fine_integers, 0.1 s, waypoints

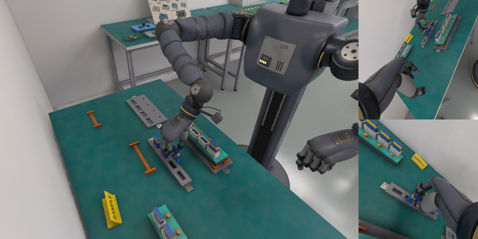R 589 -29 79, 0 0 -100, 99 -14 0, 5, tips 15 36 124, 24 56 125, 7 57 125, -10 41 59, -21 40 53. L 410 317 183, -1 1 -100, -74 67 2, 27, tips 15 -18 124, 15 -76 125, 7 -43 74, -10 -40 66, -21 -39 59. Base. Camera 919 356 646, -51 -57 -64, -75 66 1
58932,-2888,7862,23684,20595,-28,536,1542,3631,12358,2352,5644,12528,655,5690,12473,-973,4104,5856,-2104,3969,5314,40990,31695,18255,12656,-28696,-226,2692,1518,-1774,12412,1511,-7585,12539,666,-4348,7385,-1014,-4007,6598,-2111,-3908,5936,0,0,0

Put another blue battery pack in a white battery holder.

50862,-1761,11171,23697,20602,-52,0,1812,5872,11401,2151,4350,12009,548,4510,11890,-976,4191,5698,-2104,4071,5191,41015,31616,18278,12577,-28784,-229,2708,1530,-1753,12413,1510,-7567,12537,664,-4348,7394,-1020,-4003,6587,-2160,-3885,5967,-7,1,-7
